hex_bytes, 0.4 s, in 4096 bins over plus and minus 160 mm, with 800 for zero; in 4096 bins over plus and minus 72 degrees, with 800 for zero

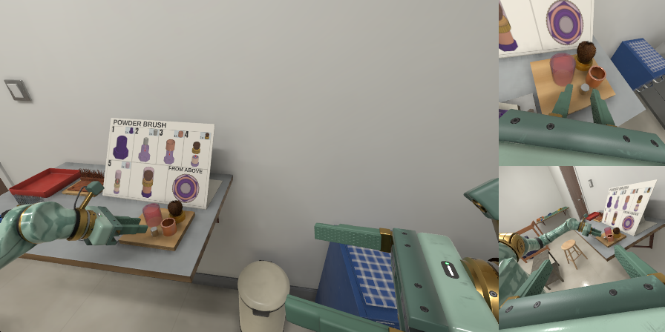R 71 201 151, -88 21 43, 46 14 87, 110. L -304 420 435, 52 61 60, 76 0 -65, 33. Base. Camera 1341, 0 48 88, 100 0 0

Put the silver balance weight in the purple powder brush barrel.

80080080080080080000082383D8996D680D8E4B40800800800
